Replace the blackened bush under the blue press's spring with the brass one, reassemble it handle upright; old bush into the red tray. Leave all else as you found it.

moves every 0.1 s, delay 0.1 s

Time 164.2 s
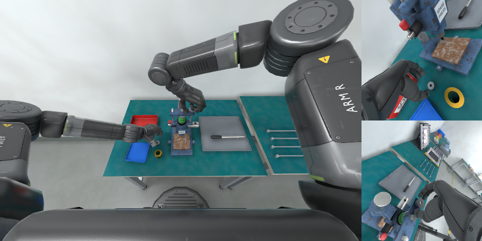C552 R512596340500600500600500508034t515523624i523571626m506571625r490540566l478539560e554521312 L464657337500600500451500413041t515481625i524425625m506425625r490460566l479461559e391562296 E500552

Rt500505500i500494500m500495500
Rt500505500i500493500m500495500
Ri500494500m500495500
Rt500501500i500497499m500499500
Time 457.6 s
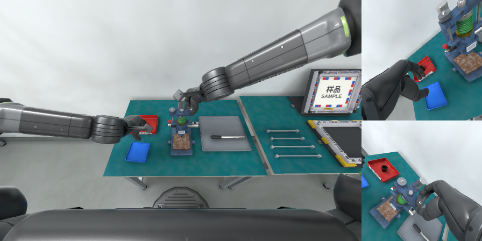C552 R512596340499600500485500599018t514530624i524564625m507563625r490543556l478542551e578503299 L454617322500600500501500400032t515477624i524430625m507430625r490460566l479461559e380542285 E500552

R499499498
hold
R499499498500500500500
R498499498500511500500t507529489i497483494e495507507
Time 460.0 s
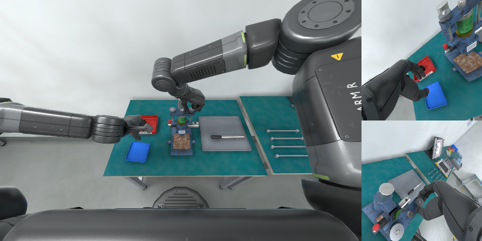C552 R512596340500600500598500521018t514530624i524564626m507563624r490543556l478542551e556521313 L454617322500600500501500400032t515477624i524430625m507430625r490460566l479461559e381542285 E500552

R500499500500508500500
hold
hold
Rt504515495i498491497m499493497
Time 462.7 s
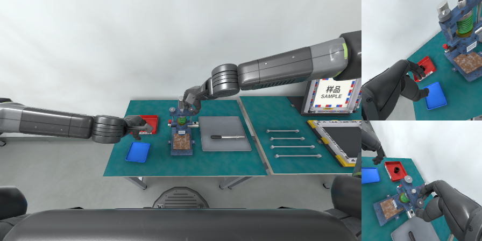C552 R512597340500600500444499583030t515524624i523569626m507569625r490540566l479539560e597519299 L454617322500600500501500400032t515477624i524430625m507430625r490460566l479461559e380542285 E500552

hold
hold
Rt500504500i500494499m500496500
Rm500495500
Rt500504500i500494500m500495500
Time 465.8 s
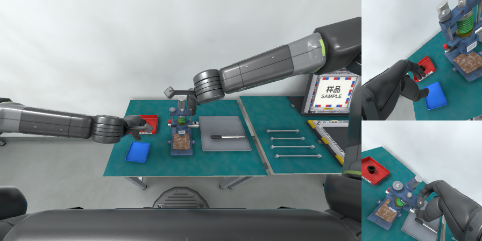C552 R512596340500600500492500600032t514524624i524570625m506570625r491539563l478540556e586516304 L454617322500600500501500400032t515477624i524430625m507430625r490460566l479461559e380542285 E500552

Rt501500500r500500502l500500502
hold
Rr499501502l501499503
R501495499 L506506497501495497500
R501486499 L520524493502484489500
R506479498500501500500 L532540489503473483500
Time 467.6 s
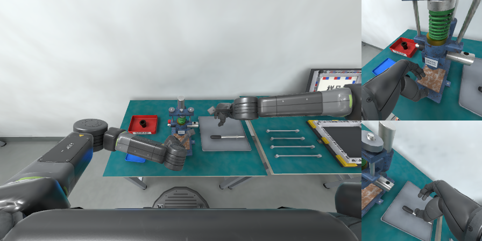C552 R551625343500600500497500600032t515524624i524570625m506570625r490540566l479539560e618545288 L499645322540588527571489430032t515477624i524430625m507430625r490460566l479461559e422590303 E500552

R531555509501501500500
R533557508e505533492
R533557508500501500500e503534492
R528547506e500527495
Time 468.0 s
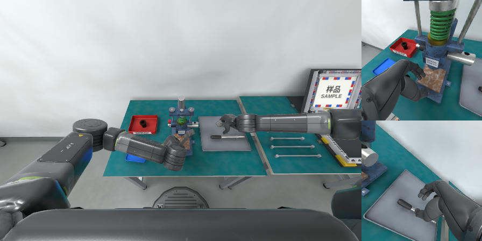C552 R564649347500600500498500600032t515524624i524570625m506570625r490540566l479539560e620559285 L499645322540588527571489430032t515477624i524430625m507430625r490460566l479461559e422590303 E500552

R515525503
hold
R498498500
hold
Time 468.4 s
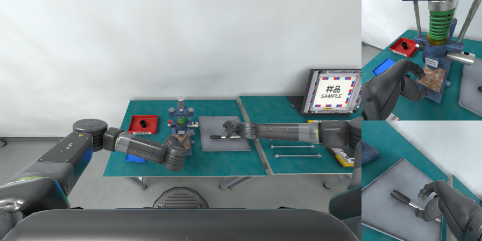C552 R570660348499600500498500600032t515524624i524570625m506570625r490540566l479539560e620563285 L498646322540588527571489430032t515477624i524430625m507430625r490460566l479461559e421590303 E500552

hold
L500499499
R498498500
R497497501 L498499500
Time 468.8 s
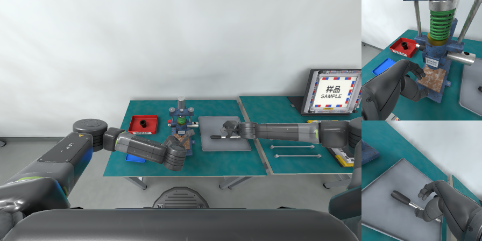C552 R570660348500600500498500600032t515524624i524570625m506570625r490540566l479539560e620563285 L499646322540588527570489430032t515477624i524430625m507430625r490460566l479461559e422590303 E500552

hold
hold
L500498499
hold
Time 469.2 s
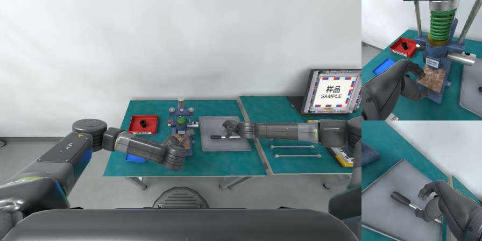C552 R570659349500600500499500600032t515524624i524570625m506570625r490540566l479539560e620563285 L498646322540588527571489430032t515477624i524430625m507430625r490460566l479461559e421590303 E500552

R500503499
R500510498
R499515498
R499517499
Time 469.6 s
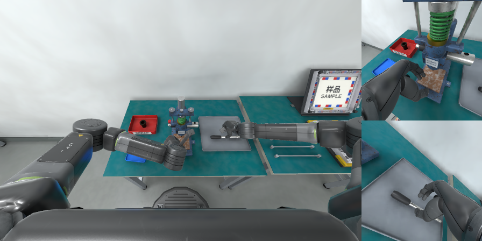C552 R570661349500600500499500600032t515524624i524570625m506570625r490540566l479539560e619564286 L499645322540588527570489430032t515477624i524430625m507430625r490460566l479461559e422590303 E500552

R500517499
R501517498
R500512499
R499506499
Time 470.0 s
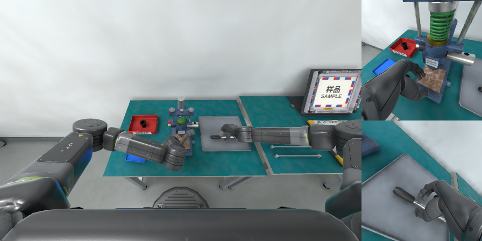C552 R570669348500600500499500600032t515524624i524570625m506570625r490540566l479539560e618569286 L499645322540588527570489430032t515477624i524430625m507430625r490460566l479461559e422590303 E500552

hold
hold
hold
Rt500505500i500495500m500495500
hold
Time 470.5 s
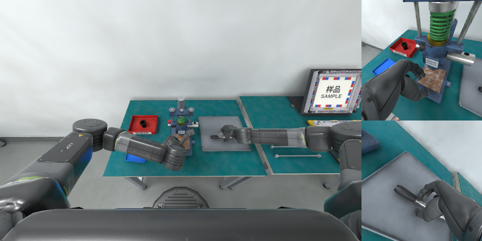C552 R570671348499600500499500600030t515525624i524569625m506569625r490540566l479539560e617570286 L498645322540588527571489430032t515477624i524430625m507430625r490460566l479461559e422590303 E500552

Rt500505500i500495500m500495500
Rt500504500i500495500m500495500
Rt500504500i500495500m500495500
Rt500504500i500495500m500495500
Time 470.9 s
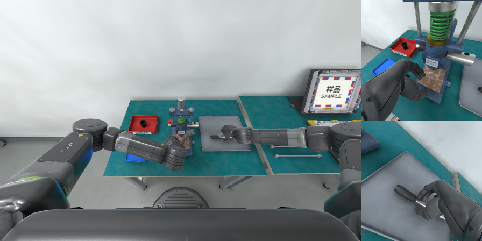C552 R570671348500600500499500600017t515531624i524562626m506562625r490540566l479539560e617570286 L498645322540588527571489430032t515477624i524430625m507430625r490460566l479461559e422590303 E500552

Rt500504500i500495500m500495500
Rt500504500i500494500m500495500
Rt500504500i500494500m500495500
Rt500502499i499499499m500499499
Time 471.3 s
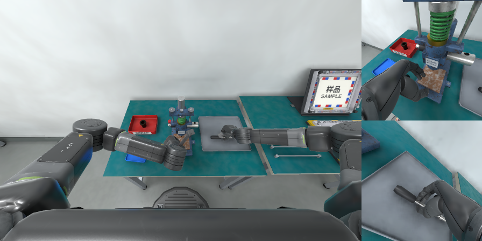C552 R570671348500600500499500600009t515533625i524557626m506557626r490540566l479539560e617570286 L498645322540588527571489430032t515477624i524430625m507430625r490460566l479461559e422590303 E500552

Rt501510497i499497498m500497498r500500498l500500499
Rt502517494i498494497m500494496r500500497l500500497
Rt502521492i498490496m499491495l501500497
Rt502519493r500500497l501501497
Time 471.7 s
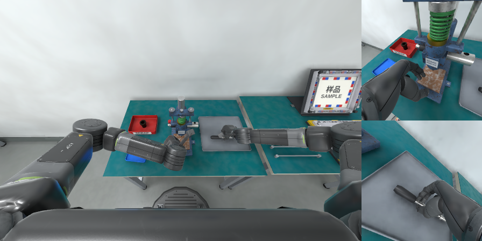C552 R570671348500600500499500600007t515536624i524557625m506557625r490540564l479539557e617570286 L499645322540588527570489430032t515477624i524430625m507430625r490460566l479461559e422590303 E500552

R499493500m499491496r500500497l501501497
R499483500e504488500
R499476500r500500497l500500498e506483499
R499473499
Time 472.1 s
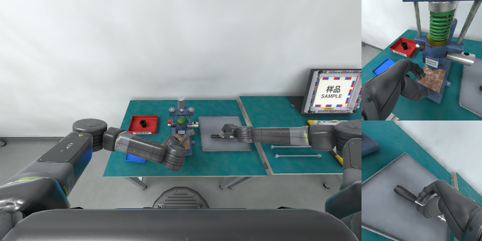C552 R570665348499600500499500600006t515535624i524557625m506556625r490540561l479540554e618566286 L498645322540588527570489430032t515477624i524430625m507430625r490460566l479461559e421590303 E500552

R500478499r500501497l500500498 L499499499
R499488499
hold
Rr500501498l500501499
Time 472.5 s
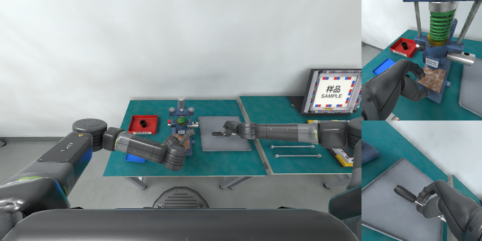C552 R570660348500600500499500600006t515535624i524557625m506556625r490541558l479540553e620563285 L498645322540588527571489430032t515477624i524430625m507430625r490460566l479461559e421590303 E500552

hold
Re501503498
Rt501519493r500501499l500501499e504509492
Re505515488
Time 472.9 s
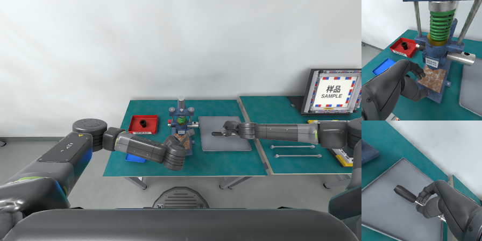C552 R570660348500600500499500600006t515535624i524557625m506556625r490542556l478541551e620565284 L498645322540588527571489430032t515477624i524430625m507430625r490460566l479461559e422590303 E500552

Re505518486 L499499499
Re504519486
Re504518486
Re502518487
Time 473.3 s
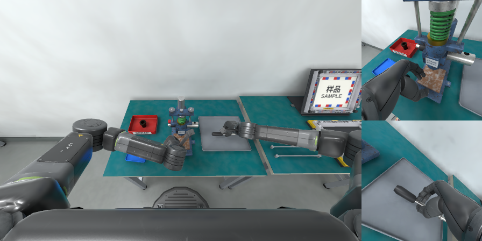C552 R570660348500600500499500600006t515535624i524557625m506556625r490542556l478542551e622572278 L498645322540588527570489430032t515477624i524430625m507430625r490460566l479461559e421590303 E500552

Re501518487
Re501517487
Re500518487
Re499518487
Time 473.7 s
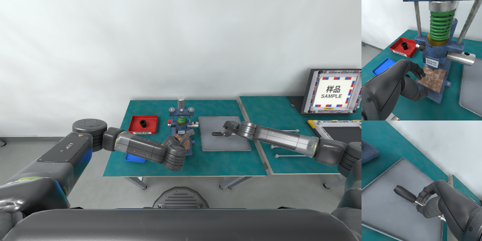C552 R570660348500600500499500600006t515535624i524557625m506556625r490542556l478542551e622580273 L498645322540588527570489430032t515477624i524430625m507430625r490460566l479461559e421590303 E500552

Re498517488
R500498500
hold
hold
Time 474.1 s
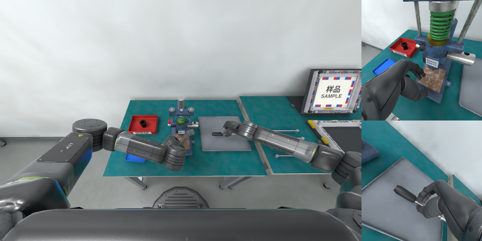C552 R570660348499600500499500600006t515535624i524557625m506556625r490542556l478542551e622584270 L498645322540588527571489430032t515477624i524430625m507430625r490460566l479461559e421590303 E500552

hold
R488476499497498514500
R478454500494496528500
R474443502493496534500
R474446500492496533500e509483495
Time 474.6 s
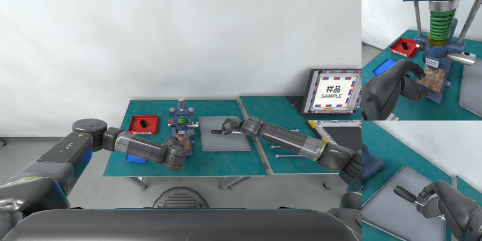C552 R565652348481598495496504600006t515535624i524557625m506556625r490542556l478542551e625579269 L498645322540588527571489430032t515477624i524430625m507430625r490460566l479461559e421590303 E500552

R473445501492496534500e504498493
R472444502492496536500e499509494
R471443501492496537500
R471444501492495537500
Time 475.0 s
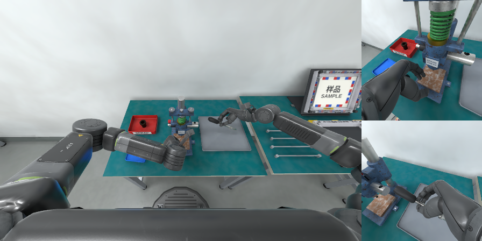C552 R551627348434573481485512598006t514535624i523557625m506557625r490542556l478542551e626578267 L498645322540587527570489430032t515477624i524430625m507430625r490460566l479461559e421590303 E500552

R470446500492495536500
R469447500492496536500
R468449500492496535500
R469453501492496533500
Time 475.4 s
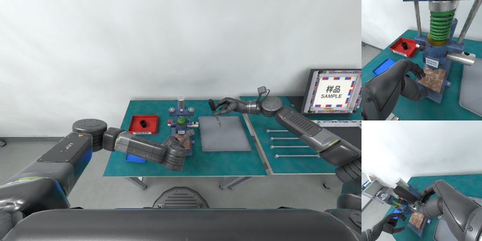C552 R538603348409529470472511595006t514535624i523556625m506557625r490542556l478542551e621587269 L498646322540588527570489430032t515477624i524430625m507430625r490460566l479461559e421590303 E500552

R469465501494497525500
R470481502496498516500
R472495503498499508500
R474502505e486508512
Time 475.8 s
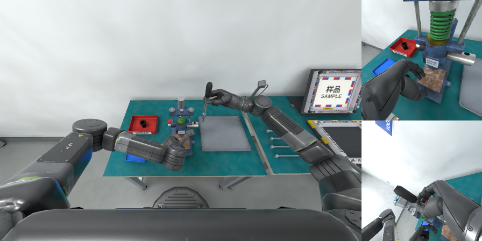C552 R526591349406497465465509593006t514535624i523556625m506557625r490542556l478542551e612596273 L498646322540588527571489430032t515477624i524430625m507430625r490460566l479461559e422590303 E500552

R481503503e492503509
hold
R498499499
hold
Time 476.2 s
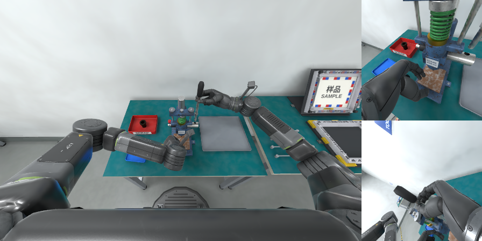C552 R520592350406496465465509593006t514535624i523556625m506557625r490542556l478542551e611597275 L499645322540588527570489430032t515477624i524430625m507430625r490460566l479461559e422590303 E500552

hold
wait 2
R499499498
hold
hold
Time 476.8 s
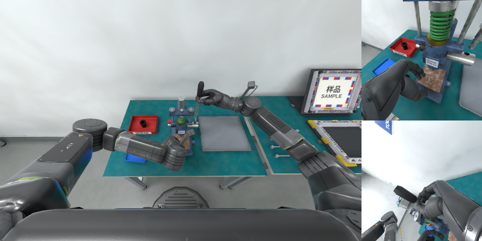C552 R520592350406496465465509593006t514535624i523556625m506557625r490542556l478542551e611597275 L499645322540588527570489430032t515477624i524430625m507430625r490460566l479461559e422590303 E500552

hold
R498503496
R497506494
R497505495
hold
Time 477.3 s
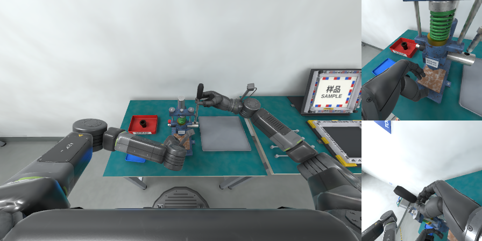C552 R520594349406496465465509593006t514535624i523556625m506557625r490542556l478542551e610598274 L498645322540588527571489430032t515477624i524430625m507430625r490460566l479461559e422590303 E500552

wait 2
R499499498
R499501498
R499503498t503519493r499501500
R499504498
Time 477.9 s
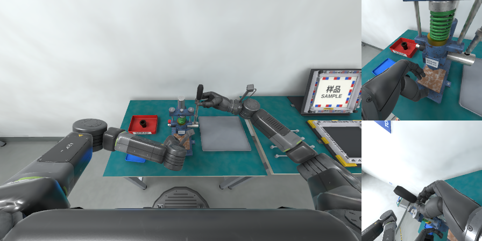C552 R520595349406496465465509593006t514535624i523556625m506557625r490542556l478542551e610598274 L498645322540588527571489430032t515477624i524430625m507430625r490460566l479461559e422590303 E500552

R499502498
hold
hold
hold
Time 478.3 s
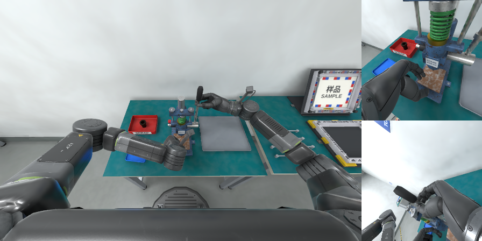C552 R520596349406496465465509593006t514535624i523556625m506557625r489543556l478542551e610599274 L498645322540588527571489430032t515477624i524430625m507430625r490460566l479461559e422590303 E500552

hold
hold
hold
hold
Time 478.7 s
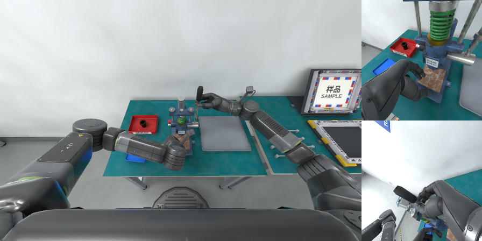C552 R520596349406496465465509593006t514535624i523556625m506557625r489543556l478542551e610599274 L498645322540588527570489430032t515477624i524430625m507430625r490460566l479461559e422590303 E500552

hold
hold
hold
hold
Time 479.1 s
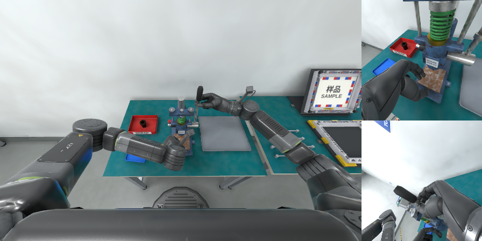C552 R520596349406496465465509593006t514535624i523556625m506557625r489543556l478542551e610599274 L499645322540588527570489430032t515477624i524430625m507430625r490460566l479461559e422590303 E500552

hold
hold
hold
hold
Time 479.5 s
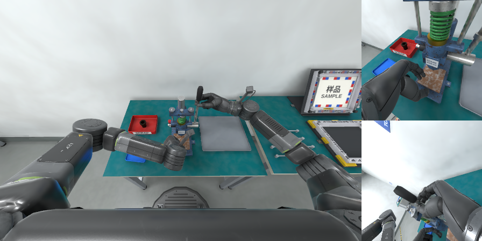C552 R520596349406496465465509593006t514535624i523556625m506557625r489543556l478542551e610599274 L499645322540588527570489430032t515477624i524430625m507430625r490460566l479461559e422590303 E500552

hold
hold
hold
hold
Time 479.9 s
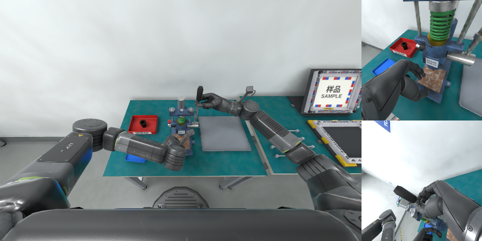C552 R520596349406496465465509593006t514535624i523556625m506557625r489543556l478542551e610599274 L499645322540588527570489430032t515477624i524430625m507430625r490460566l479461559e422590303 E500552

hold
hold
hold
hold
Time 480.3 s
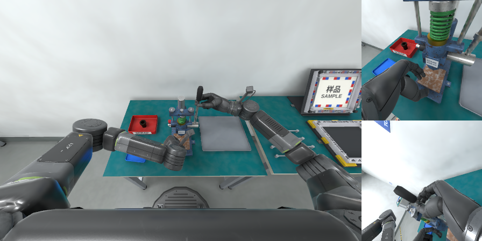C552 R520596349406496465465509593006t514535624i523556625m506557625r489543556l478542551e610599274 L498645322540588527570489430032t515477624i524430625m507430625r490460566l479461559e422590303 E500552

hold
Rt504520492i499492497
hold
hold
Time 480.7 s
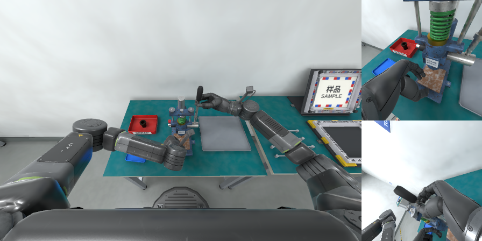C552 R520596349406496465465509593006t515536624i524556625m506557625r489543556l478542551e610599274 L498645322540588527571489430032t515477624i524430625m507430625r490460566l479461559e422590303 E500552

hold
hold
hold
hold
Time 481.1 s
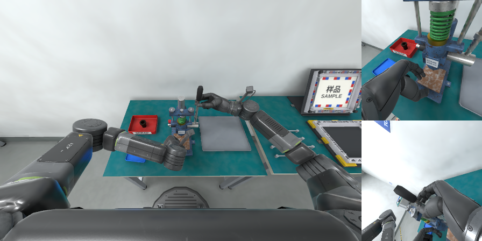C552 R520596349406496465465509593006t515536624i524556625m506557625r489543556l478542551e610599274 L498645322540588527571489430032t515477624i524430625m507430625r490460566l479461559e422590303 E500552

R499500499
R499501498
R499501498
hold
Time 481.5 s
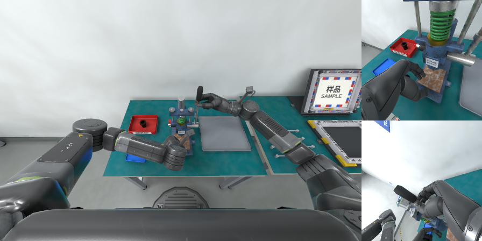C552 R520597349406496465465509593006t515536624i524557625m506557625r489543556l478542551e610599273 L499645322540588527570489430032t515477624i524430625m507430625r490460566l479461559e422590303 E500552

hold
hold
hold
hold
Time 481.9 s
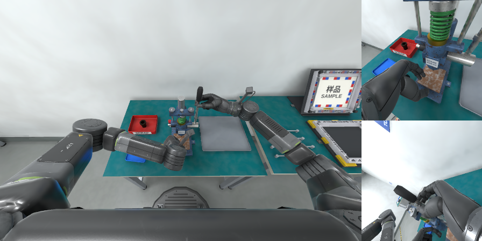C552 R520597349406496465465509593006t515536624i524557625m506557625r489543556l478542551e610599273 L499645322540588527570489430032t515477624i524430625m507430625r490460566l479461559e422590303 E500552

hold
R498502499
R497506499500500499500
R497509497501500499500
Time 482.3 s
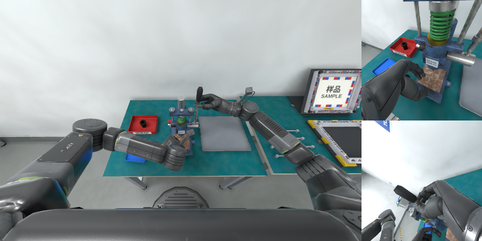C552 R520598349406497465465509593006t515536624i524557625m506557625r489543556l478542551e609600273 L498645322540588527571489430032t515477624i524430625m507430625r490460566l479461559e422590303 E500552

R498510496502500500500
R499510495503500500500
R499510495503500500500
R499511494503500500500
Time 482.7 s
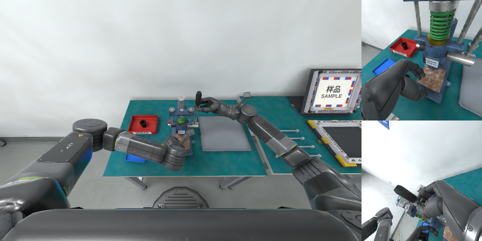C552 R519603347406498465465506594006t515536624i524557625m506557625r489543556l478542551e608602271 L499645322540588527570489430032t515477624i524430625m507430625r490460566l479461559e422590303 E500552

R499510495503500500500
R499506496
hold
R498498499501500500500
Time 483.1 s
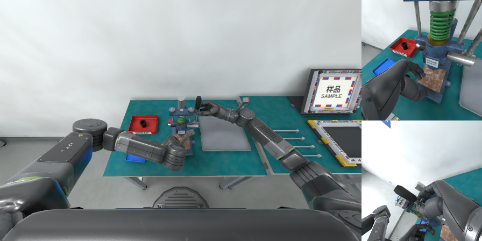C552 R520606346406499465465503594006t515536624i524557625m506557625r489543556l478542551e607604270 L499645322540588527570489430032t515477624i524430625m507430625r490460566l479461559e422590303 E500552

R499498499
hold
hold
R499499497501500500500
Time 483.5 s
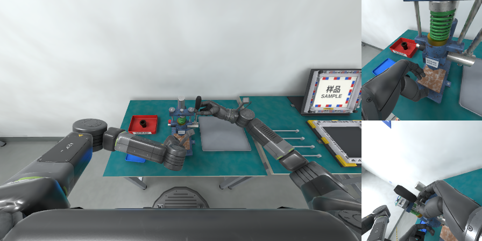C552 R519606346406499465465502594006t515536624i524557625m506557625r489543556l478542551e607604270 L499645322540588527570489430032t515477624i524430625m507430625r490460566l479461559e422590303 E500552

R499499496503500501500
R500499495504500501500
R500499495504500501500
hold
